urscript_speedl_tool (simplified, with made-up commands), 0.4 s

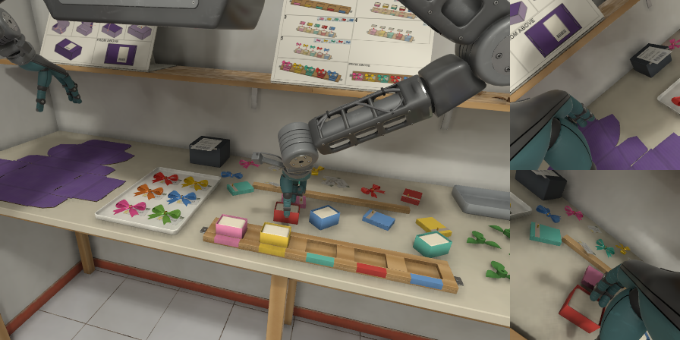R 104 409 696, 1 100 0, 21 0 98, 59, tips 15 10 124, 24 84 125, 6 84 125, -10 40 66. L -545 228 900, 1 100 1, -39 1 -92, 96, tips 15 12 123, 21 -106 124, 4 -106 125, -13 -107 122. Base. Camera 476, 2 41 91, 100 -5 0

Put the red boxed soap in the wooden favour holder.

right: speedl(in_tool([-0.016, 0.078, 0.007, 0.00, 0.02, -0.04]), a=5)
right: rq_move(97)
right: set_thumb([0.000, 0.000, 0.000])
right: set_index([0.000, 0.000, 0.000])
right: set_middle([0.000, 0.000, 0.000])
right: set_ring([0.000, 0.000, 0.000])
left: speedl(in_tool([0.000, 0.000, 0.000, 0.00, 0.00, 0.00]), a=5)
left: rq_move(0)
left: set_thumb([0.000, 0.000, 0.000])
left: set_index([0.000, 0.000, 0.000])
left: set_middle([0.000, 0.000, 0.000])
left: set_ring([0.000, 0.000, 0.000])
set_base([0.000, 0.000, 0.000])
